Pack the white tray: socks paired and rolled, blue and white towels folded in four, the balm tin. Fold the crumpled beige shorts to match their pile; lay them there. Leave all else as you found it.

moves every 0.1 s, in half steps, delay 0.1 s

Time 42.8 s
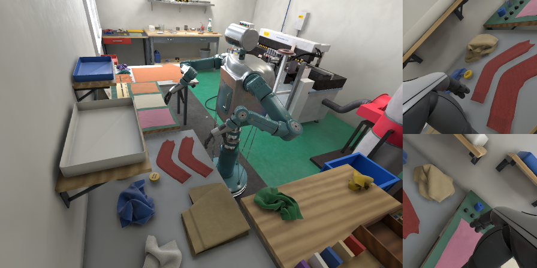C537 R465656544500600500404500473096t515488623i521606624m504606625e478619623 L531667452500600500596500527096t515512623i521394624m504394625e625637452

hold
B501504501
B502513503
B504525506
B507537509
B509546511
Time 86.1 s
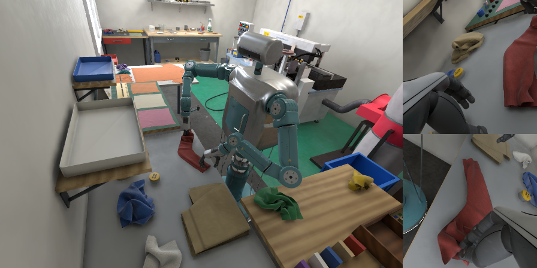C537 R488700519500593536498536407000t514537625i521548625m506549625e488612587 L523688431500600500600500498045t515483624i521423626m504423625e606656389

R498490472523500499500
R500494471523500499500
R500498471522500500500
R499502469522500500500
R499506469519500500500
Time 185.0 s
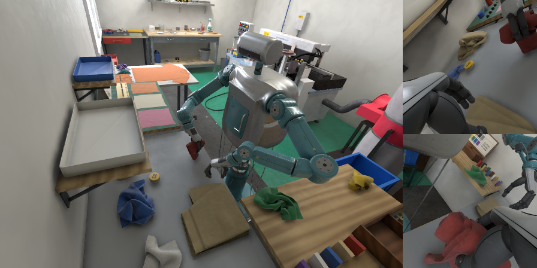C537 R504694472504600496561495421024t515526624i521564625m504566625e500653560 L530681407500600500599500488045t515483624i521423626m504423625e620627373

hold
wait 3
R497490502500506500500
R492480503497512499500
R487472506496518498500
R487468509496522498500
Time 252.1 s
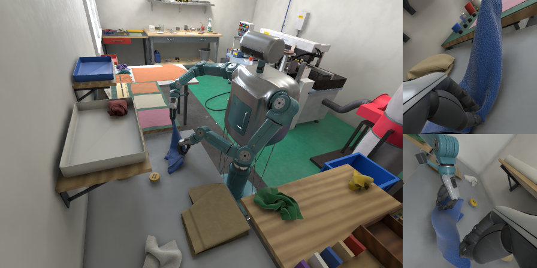C537 R464678530499599489487489401000t515540625i521546624m505553627e508617614 L486712481496600501599504489001t515462625i522447626m505445625e571668434

hold
hold
hold
hold
hold
hold
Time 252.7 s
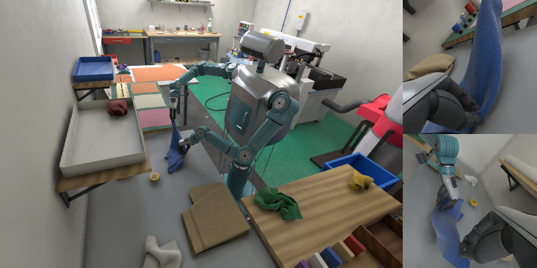C537 R464678530499599489487489401000t515540625i521546624m505553627e508617614 L486712481496600501599504489001t515462625i522447626m505445625e571668434

hold
hold
hold
hold
hold
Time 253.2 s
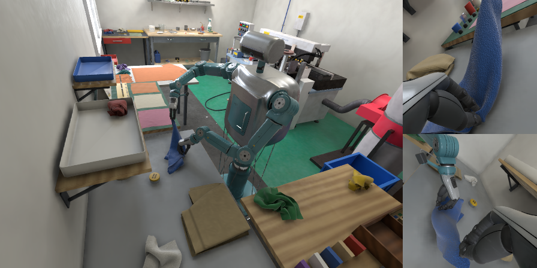C537 R464678530499599489487489401000t515540625i521546624m505553627e508617614 L486712481496600501599504489001t515462625i522447626m505445625e571668434

hold
hold
hold
hold
hold
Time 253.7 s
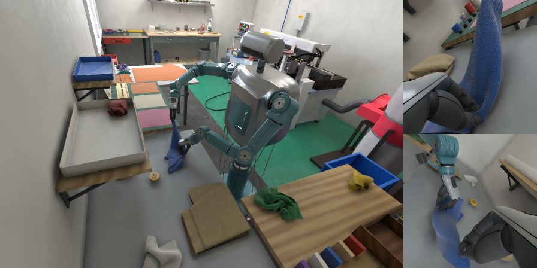C537 R464678530499599489487489401000t515540625i521546624m505553627e508617614 L486712481496600501599504489001t515462625i522447626m505445625e571668434

hold
hold
R500496500500502500500 L502490496499502498500
R499494498 L503472493500504500500
R499490498498502501500 L502458492
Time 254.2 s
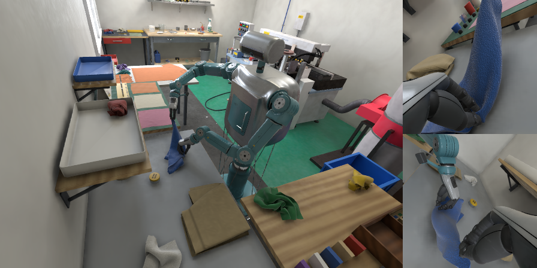C537 R464678530499599489486489402000t515540625i521546624m505553627e508617614 L486710480496600501599504488001t515462625i522448626m505445626e571668433

R501488497498504501500 L501456490501504502500e491490479
R499486498 L501456490e488488479
R498486497500504500500 L499454491498504501500
R499484496 L499454488498504501500
R499482496500504500500 L498454487501504502500
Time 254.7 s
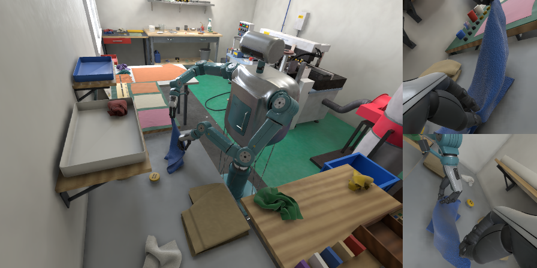C537 R464675529498599489483488402000t515540625i521546624m505553627e509615615 L486698478495600501599505485001t515462625i522448626m505445626e569665428

R498480494 L500452486501504502500
R498480494498504501500 L500452486
R500480493 L499452484500504500500
R498478494500504500500 L497452485500504500500
R497478492500504500500 L499450484499504503500
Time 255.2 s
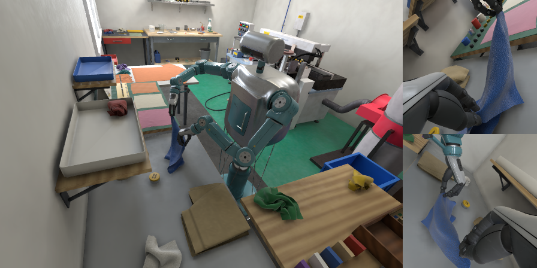C537 R463669528497599488480488403000t514540625i521546624m505553627e508614615 L486686474494600501598506482001t515462625i522448626m505445626e566662424

R499476491497504499500 L499450484501506504500
R498474489496504501500 L500450481502506503500
R497472488498506501500 L498448479502506503500
R496470486498506501500 L497448478501506502500
R496466483498504501500 L496448476499506503500
